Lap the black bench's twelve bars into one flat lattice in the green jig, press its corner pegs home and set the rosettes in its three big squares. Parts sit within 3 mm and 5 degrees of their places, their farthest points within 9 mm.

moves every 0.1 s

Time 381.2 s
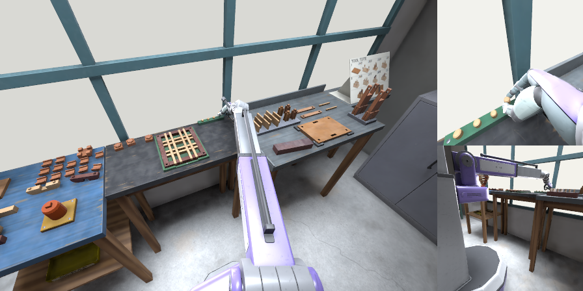C543 R503653491434571526536500593000t514535622i516562622m507533576r492529570l483531562e528620426

hold
R500501500
R500503500
R501503500
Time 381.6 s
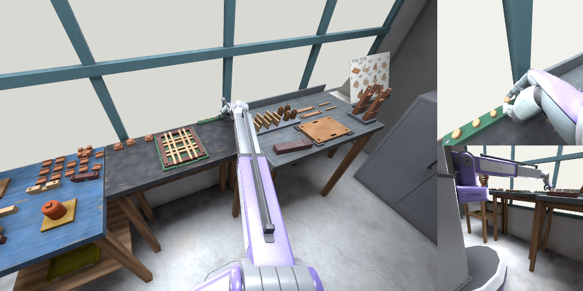C543 R502654491434571526536500593000t514535622i516562622m507533576r492529570l483531562e528621426

R501502499
R501502499
R500501499
R500500499
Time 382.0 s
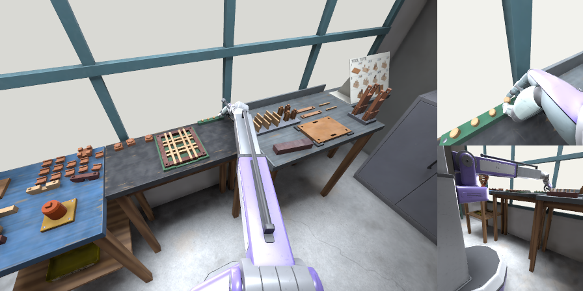C543 R503655491434571526536500593000t514535622i516562622m507533576r492529570l483531562e528622426

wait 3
R500500499
R500501500
hold
hold
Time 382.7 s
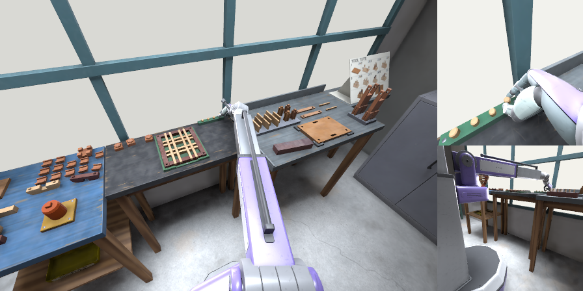C543 R502656491434571526536500593000t514535622i516562622m507533576r492529570l483531562e528623426

hold
R501500499
R501501499
hold
